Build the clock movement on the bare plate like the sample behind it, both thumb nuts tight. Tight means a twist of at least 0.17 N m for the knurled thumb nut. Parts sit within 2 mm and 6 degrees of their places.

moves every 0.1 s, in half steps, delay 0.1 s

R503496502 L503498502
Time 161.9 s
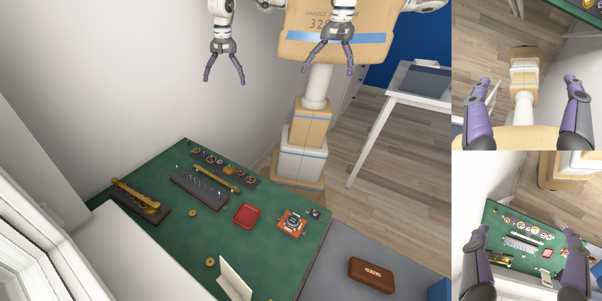C541 R495575444500600500596500473126t500426646i500574647e483475489 L583564431500600500404500527126t500575646i500426647e635484421

B502501500
B506503499
B511505499
R504498498 B517507499
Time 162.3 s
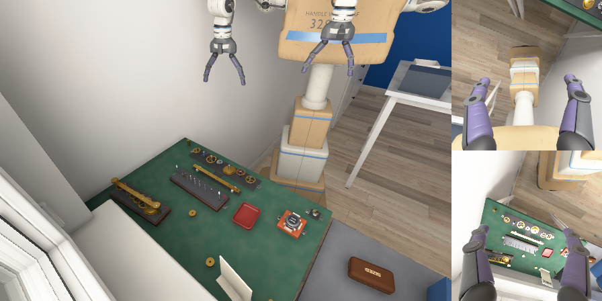C541 R495575443500600500596500473126t500426646i500574647e484475488 L583564429500600500404500527126t500575646i500426647e635484420

B523510498
B528512497
B532514497
B536516497
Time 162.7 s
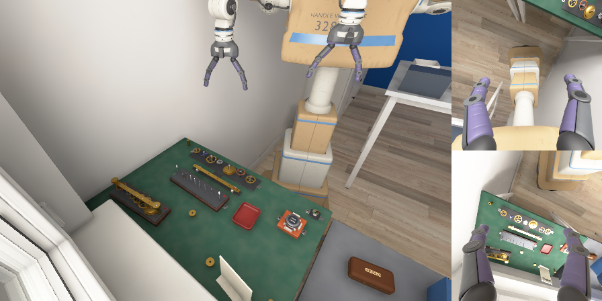C541 R496575431500600500596500473126t500426646i500574647e485475478 L585564417500600500404500528126t500575646i500426647e636484409

B538517497
B541517496
B542518496
B543519496
